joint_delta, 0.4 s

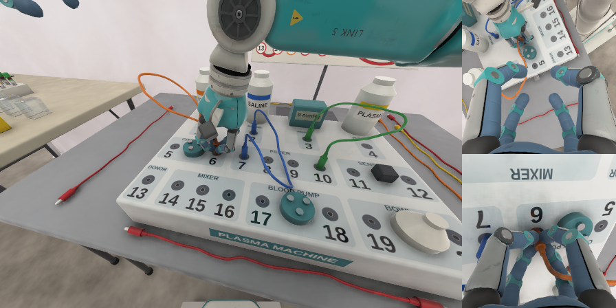R joints 66 18 -68 93 -119 81 -130, 416 31 853, 11 20 -97, 83 53 20, 6, tips 0 -9 120, 9 0 120, 0 10 120, -10 0 120. L joints 77 74 -59 110 -57 77 -121, 402 200 1082, -11 -49 -86, -98 -6 16, 42, tips 0 27 123, 28 0 124, 0 -28 123, -28 0 123. Torso joints 453. Base. Head 0 41. Camera 160 0 1054, 75 0 -66, 0 -100 0

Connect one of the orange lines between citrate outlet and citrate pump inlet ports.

R498499498496498497499506t500496501i503500501m500504501r496500501 L500500500500500500500501t500500500i500500500m500500500r500500500 B500500500
